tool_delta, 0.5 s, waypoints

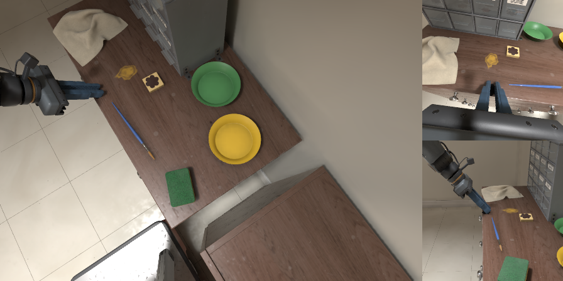R -340 697 331, 53 77 36, 56 0 -83, 13. Camera 715, 0 97 25, 100 0 0

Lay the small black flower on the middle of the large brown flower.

R490501489499500501500
